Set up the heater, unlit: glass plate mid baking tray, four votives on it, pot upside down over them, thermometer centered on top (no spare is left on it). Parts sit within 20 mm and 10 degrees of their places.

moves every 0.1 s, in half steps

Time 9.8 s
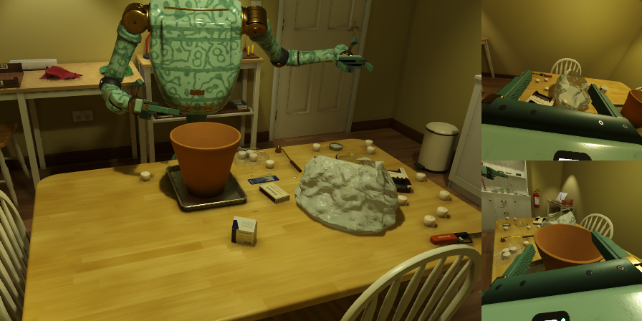C526 R444630626598507480483464408110e363631704 L626601700515506401401498485110e549607771

hold
R500504500 L500502500
R500512500e482504493 L500512500e501506504
R500524500e471514489 L500526500e501516504
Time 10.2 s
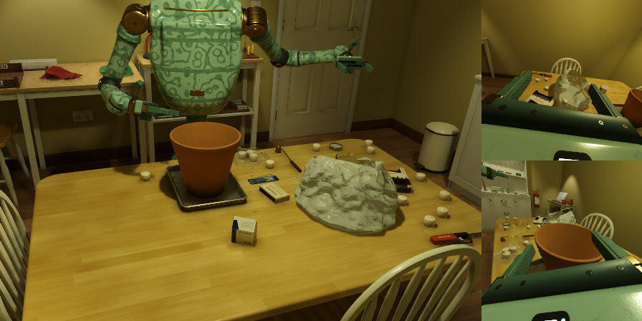C526 R444632626598507480483464408110e362631704 L627604700515506401401498485110e549607771

R500538498e471526487 L500538498e498528502
R500548498e478532490 L500546498e498534500
R500556500e482534491 L500554500e498538498
R500550502e484534493 L500550500e497538496
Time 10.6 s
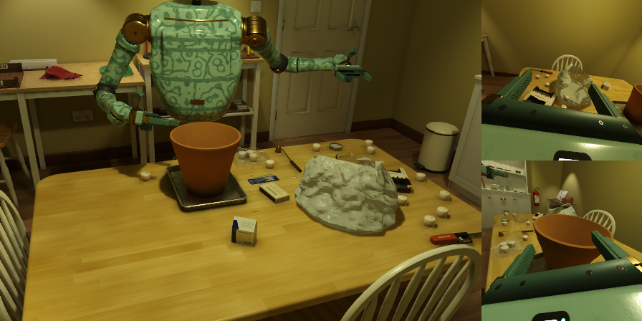C526 R444643626598507479483464408110e357637701 L627614700515506401401498485110e549614771

R500544500e489534494 L500544500e499536496
R500542500e491534494 L500540500502500500500e499534496
R500538500e491534494 L500538500e499534496
R500538500e491534494 L500538500e499534496
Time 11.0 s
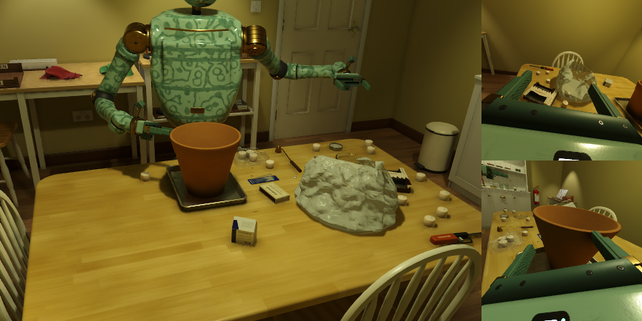C526 R444652626598507479483464408110e355645700 L627623700515507401401499485110e549622771

R498538500e491534494 L500538500e499534496
R498538500e491534494 L500538500e499534496
R500540500e491536494 L500538500e499534496
R500542500e491536494 L500542500e499536494
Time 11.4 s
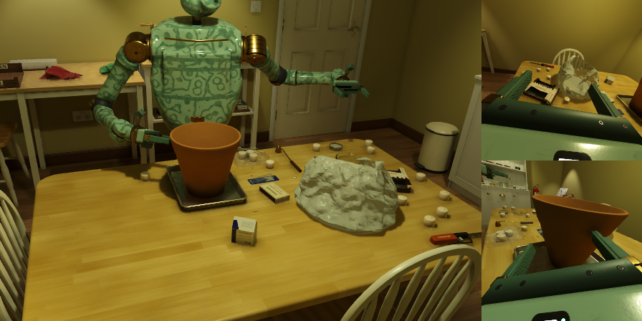C526 R444659626598507479483464408110e352652699 L627630700515507401401499485110e548629770

R500544502e491536494 L500544500e497538493
R500542502e491536494 L498542500e497536493
R500540500e490536492 L498540500e499536494
R500534500e488534490 L500536502e499534494
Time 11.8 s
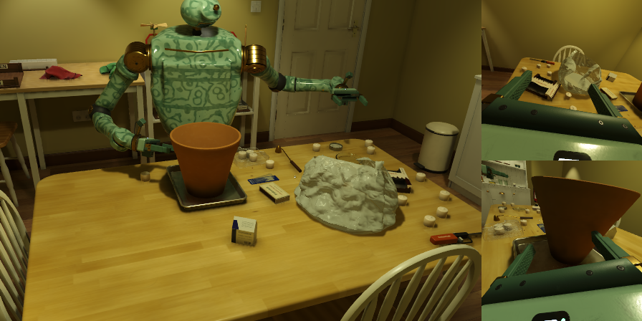C526 R444669626598507479483465408110e350660697 L626641700515507401401499485110e548637768

R500522500e486526490 L500526502498500500500e499528496
R500510500e488512492
hold
R500500502
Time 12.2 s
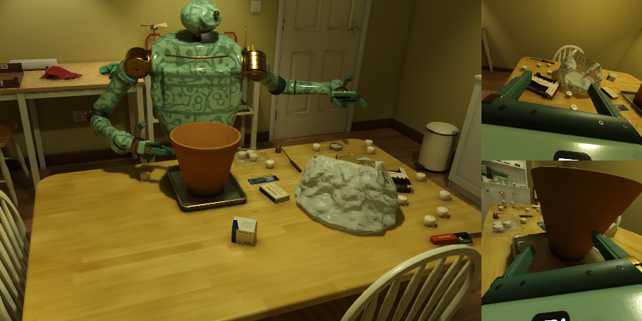C526 R444671626598507479483464408110e348663696 L626643700515506401401498485110e548640768

R500500502
hold
hold
R497498493503498504500 L486502488502506498500
R493492485508496509500 L464506472504514497500
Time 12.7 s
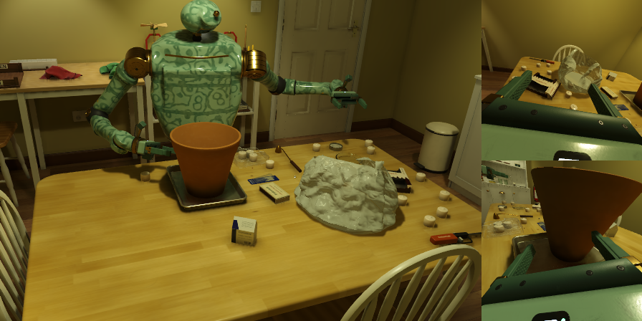C526 R444671626598508480484465408110e347662695 L625643699513506401401499486110e548640768

R489486474513492516500 L438510453507522495500
R485480464516490521500 L419512436509530494500
R480476457519490525500 L409514427511536494500
R478476457521488527500 L405514426511538492500
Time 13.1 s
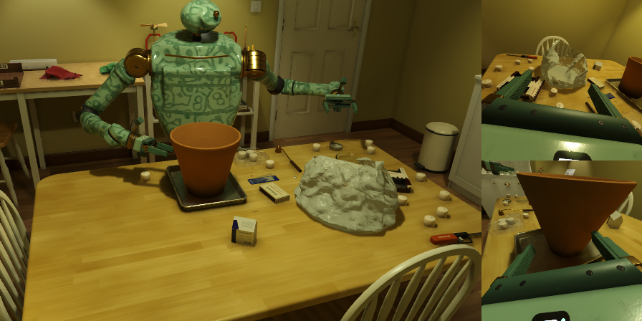C526 R441668620597521487493473404110e341655680 L612645689497511401400503503110e547640768

R478476457522488529500 L405516428511538492500
R480474457519488527500 L405516428511538492500
R480476459519490527500 L405516428511538492500
R482478461519490525500 L405514428511538494500
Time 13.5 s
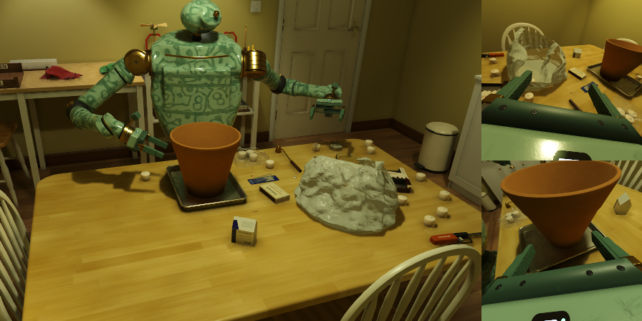C526 R436662609590543502507490401110e339646663 L590648671469521407406508533110e551639767

R501492471516492519500 L406514430511538494500
R527512483511494514500 L406514430511538492500
R535522493506496509500 L406514430511538492500
R531520500 L408514432511538492500
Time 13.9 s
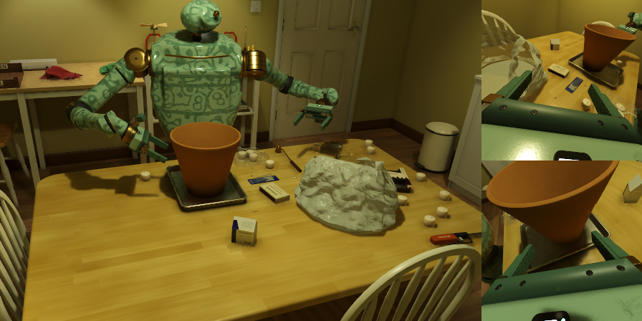C526 R439663605584553510512500401110e345645652 L572651658449528419417510555110e561637761

R519512503500500500500 L408514432511536492500
L408514432511536492500
L408514432511536492500
R498500500 L410514431511536492500
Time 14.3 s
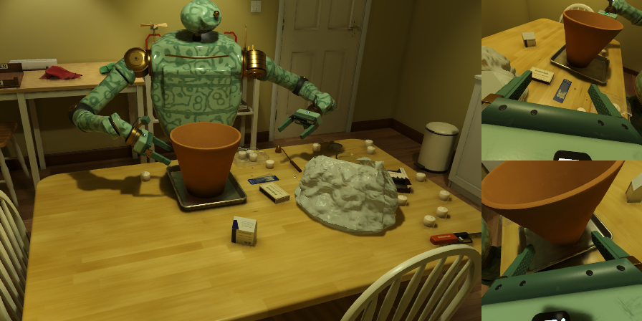C526 R442665605584553511513500401110e347646652 L550654642430538440438509578110e576634746

L412514433509536492500
L415512435509536492500e575434366
L431510448509530492500e560418375
R500500500 L457508463507518493500
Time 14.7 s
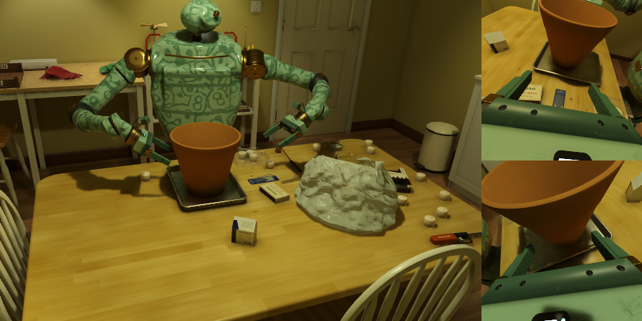C526 R442665605584553511513500401110e346646652 L532656629419546463461506592110e591622720

L473504475503512495500
L478504478504510497500
L475504476504512497500
L466506472504514497500e481568451
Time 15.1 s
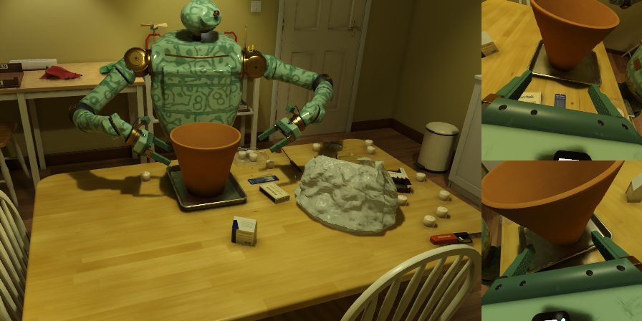C526 R442665605584553511513500401110e347646652 L527657625417548471469504595110e592623709

L446512461505520495500
L430518452507524495500
L429522458505518495500
L436526475504510497500
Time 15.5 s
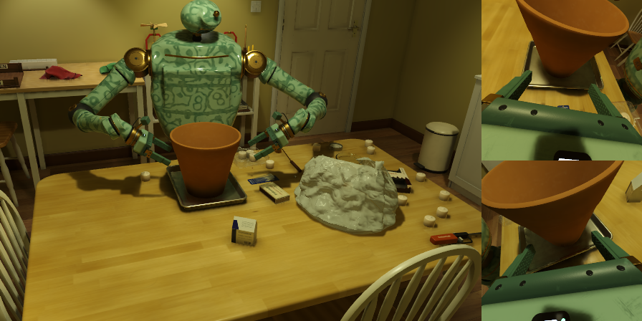C526 R442665605584553511513500401110e347646652 L514660616416552486484501599110e584638691

L453526490
L469520496
L485512497
hold
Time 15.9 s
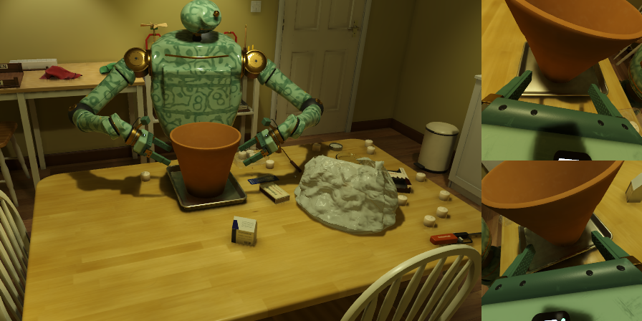C526 R442665605584553511513500401110e347646652 L505666613416553489487500599110e581642686

hold
L500498502
hold
R504500501 L496498501
R519500503 L479498498
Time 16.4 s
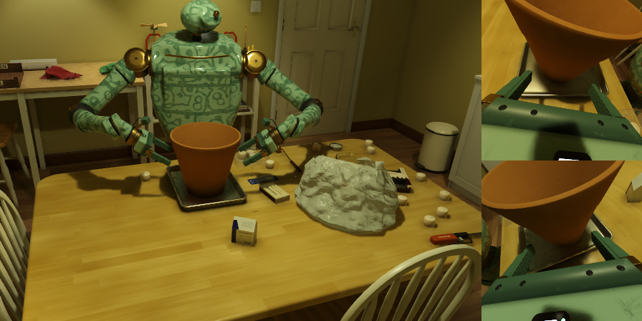C526 R443666605584553511513500401110e347646652 L504665613416553489487500599110e580642687

R535500504 L460498495500502500500
R539500503 L455498496
R535500504 L458498496
R529500505 L467498498
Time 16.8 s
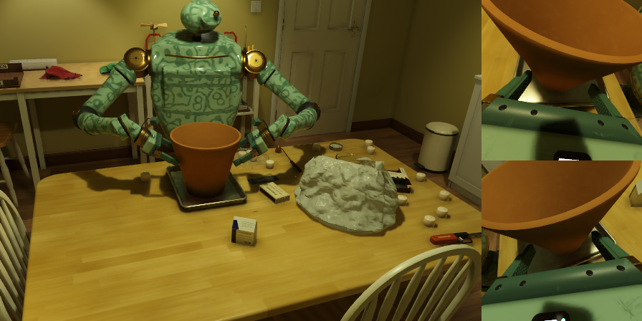C526 R450666606584553511513500401110e351648649 L495665612416553489487500599110e577645682

R521500504 L475498499
R518496501
hold
L482494503
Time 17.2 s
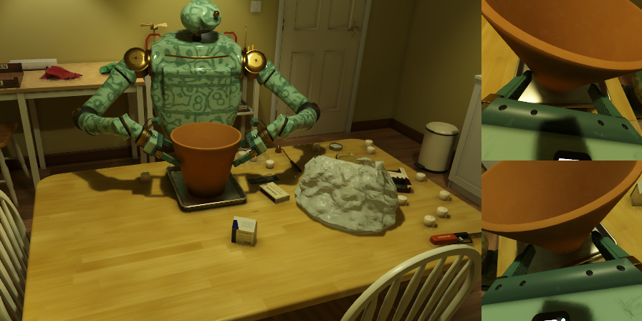C526 R451666606583555511513500401110e352648648 L495666612417555489486500599110e577645682

hold
R517490505 L480490504
R515472505 L480470502
R513450502 L476448500
R499434496 L460430493
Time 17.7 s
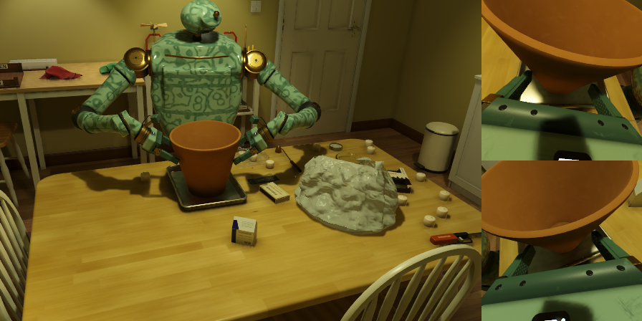C526 R449662605583555510512500401110e351646647 L496662611418556488486500599110e577643681

R482432491 L436430484
R459452477 L411452468
R445478468 L395474461
R440490464e487490505 L390486456
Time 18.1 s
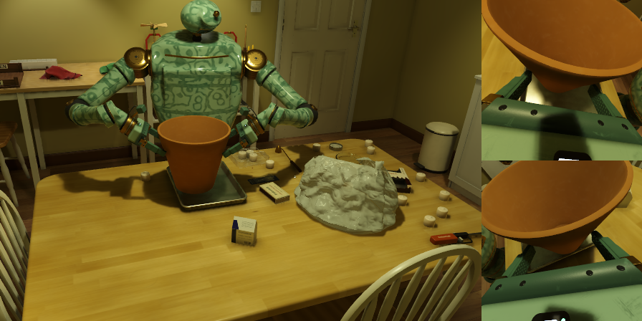C526 R439654599583555510511500401110e345639647 L486654606418556488485500599110e571643669

R440494464 L388488458
R441494466 L390490457
R441492466 L390488457e409512436
R441492466 L390486456
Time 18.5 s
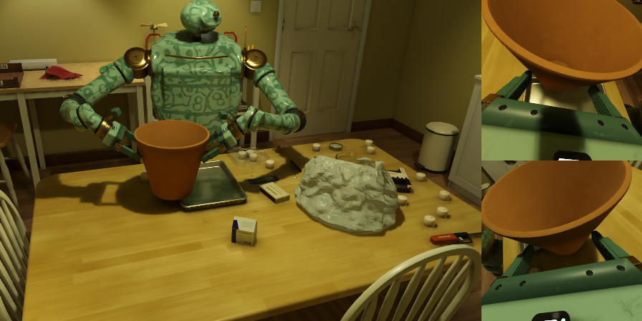C526 R419654588583555509511501401110e342635647 L466654595418556488486500599110e556645655

R443496466 L392488457
R449502469 L397496462
R461512475 L409506468
R481528487 L431520480
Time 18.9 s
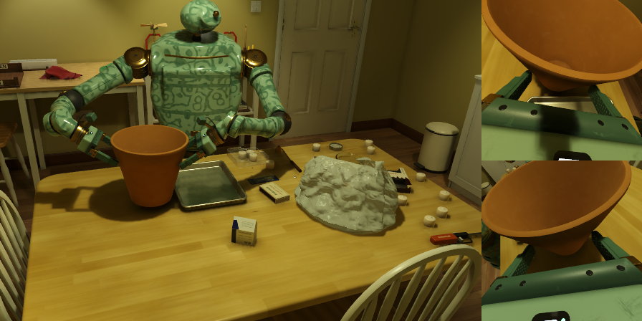C526 R402656579583555509510501401110e341630645 L449657586418556488486500599110e541644646

R504538497 L454530492
R520534507 L470526502500502508500
R526524509 L476518504
R526520507 L480520504
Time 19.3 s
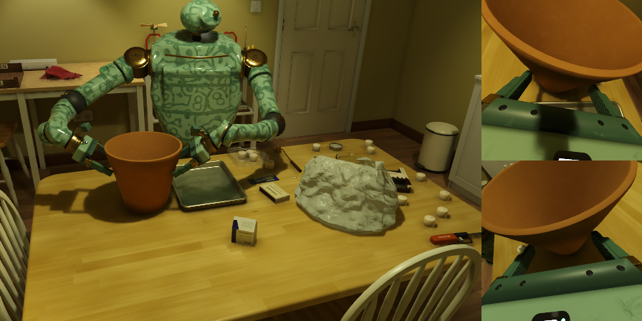C526 R400664578583555509510500401110e343632645 L445663584417555489486500599110e537647646

R520514507 L485518505
R505506505 L500510508
R489498504 L516500509
R480494504 L526496509
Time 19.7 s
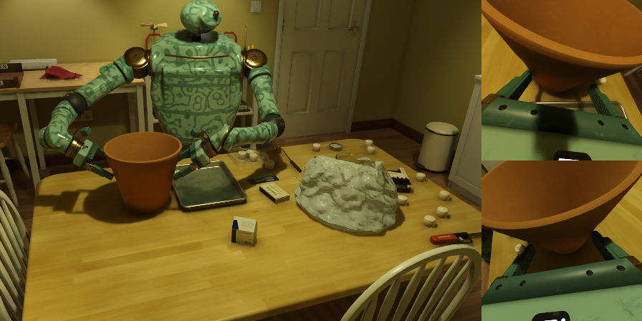C526 R400667578584554510512500401110e344633644 L445666584416554489486500599110e537648648

R476496500 L527500505
L515500503
R494500501
hold
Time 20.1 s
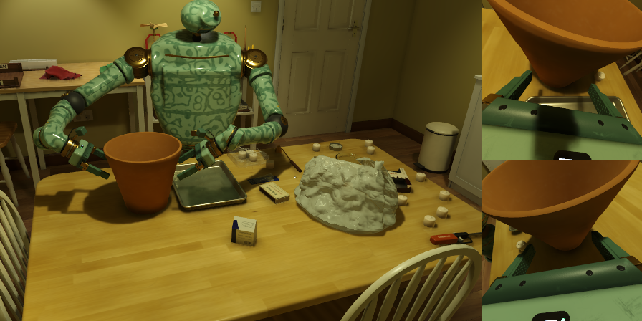C526 R396666578584553511513500401110e343632644 L449666585416553489487500599110e540649649

hold
R500498500
hold
hold
L500496502
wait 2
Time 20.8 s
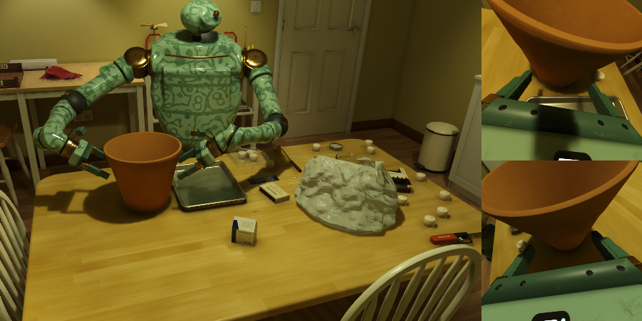C526 R396666578584553511513500401110e343632644 L449665585416553489487500599110e540648649

R498496500 L504496501
R484484499 L521484502
R465470498 L540470507
R449448499 L564458516500496500500
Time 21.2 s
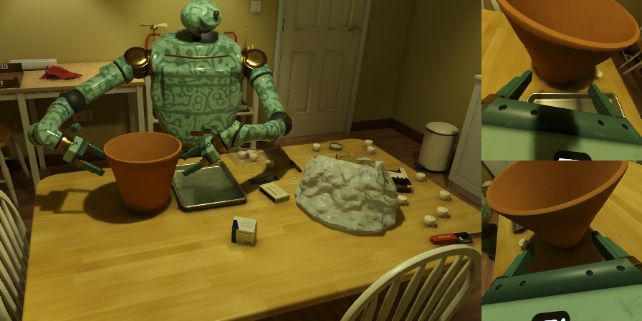C526 R393663577584553511513500401110e342630644 L454662586416553489487500599110e544647649

R445430500 L584454527500492500500e570496538
R462410501 L594456537500488500500
R484402501 L596460543500484498500
R504408501 L596462545502484498500
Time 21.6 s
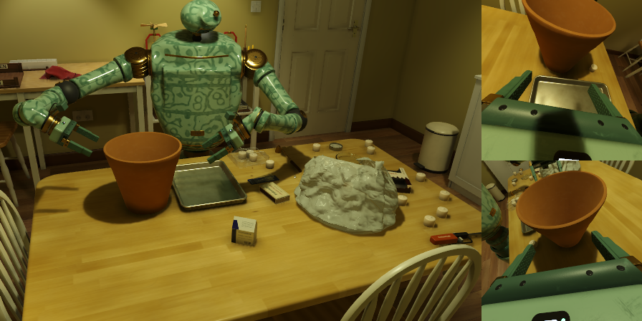C526 R384643577584553511513500401110e339621644 L475653594418554480476501597110e560646659

R516422501 L596462543502484498500
R518442499 L596462543502484500500
R514460499 L596462545502484500500
R508480500 L596462543502484498500
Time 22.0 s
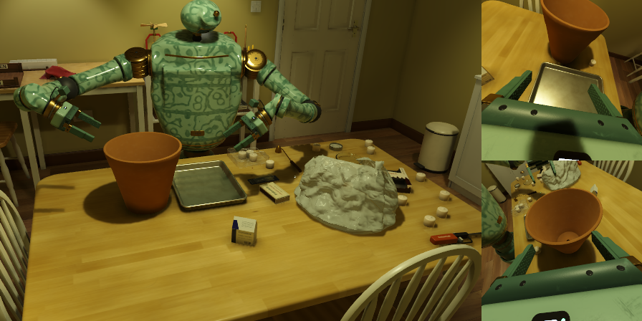C526 R388633577584553511513500401110e339617642 L496645603422555471465500594110e576641674

L596460543500484498500e558462581
L596460543500484498500e553456586
L598462543502484498500
L598462543502484500500
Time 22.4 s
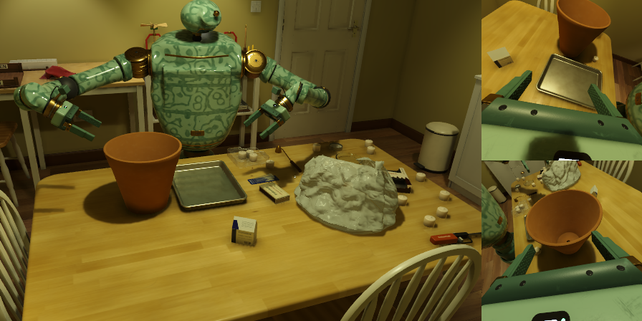C526 R388632577584553511513500401110e339617642 L517637612427556461453500588110e588631692

L596462543500484500500
L578468536500488498500
L558474526500492498500e513446557
L549478521500494500500e499500541
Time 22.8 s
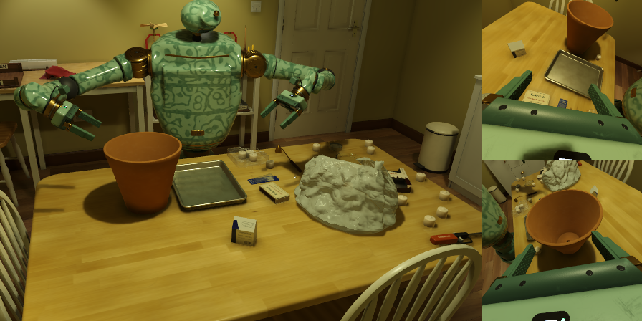C526 R388633577584553511513500401110e339617642 L532631618431556455446500584110e594615709

L556476526502492500500e491540536
L578470534502486498500e483556540
L591466540500484498500e481550542
L589468540500484500500
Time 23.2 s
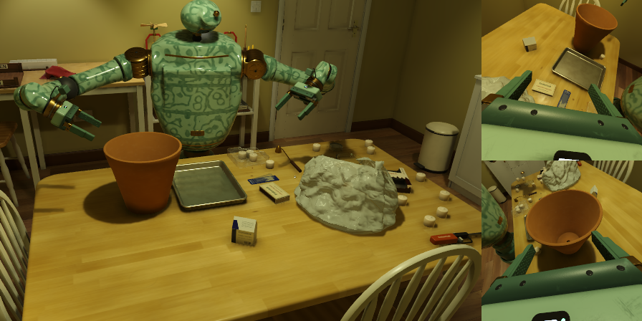C526 R388632577584553511513500401110e339617642 L546626625435557449439501579110e591624717

L575472533502488500500
L553478523502492500500
L533488514502494498500
L516496507
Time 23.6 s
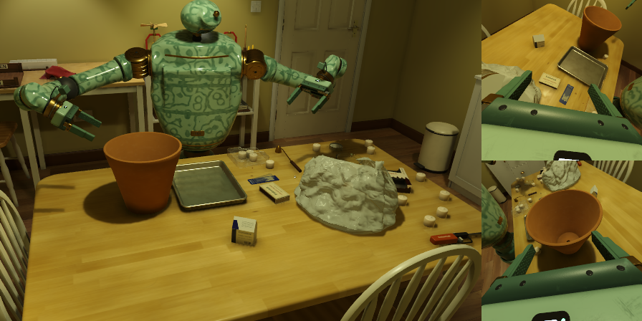C526 R388632577584553511513500401110e339617642 L558621630439558445433500574110e589627721

L507498503500498500500
hold
hold
B500501500
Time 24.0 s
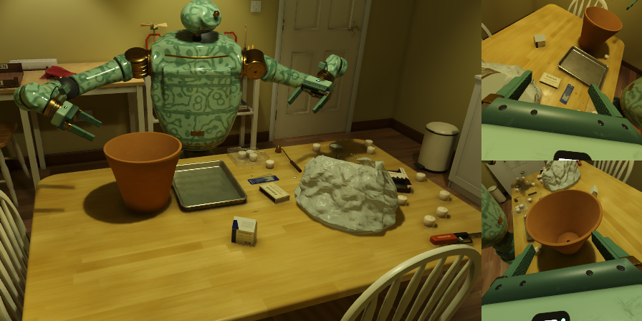C526 R388632577584553511513500401110e339617642 L559621630439558445433500574110e589627722

B499504502
B498509504
B498515507
L502500502 B497520509
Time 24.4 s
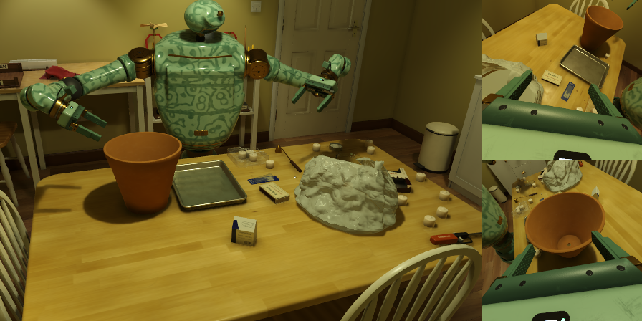C526 R394632577584553512514500401110e343617642 L565621633440558444432500573110e593627724

B496525511
B495530513
B494535516
B493540518
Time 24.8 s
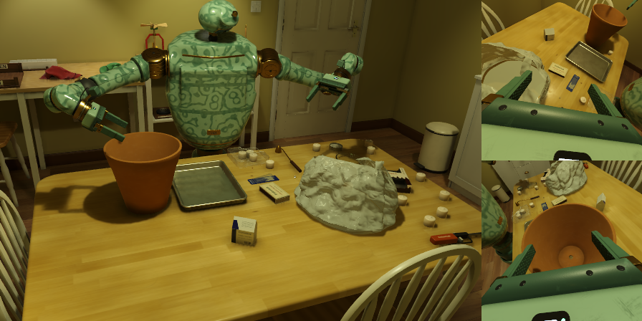C526 R413633578583553515518500402110e358617641 L581621641443558442429500570110e604627733

B492543520
B491547521
B491550522
B491552523
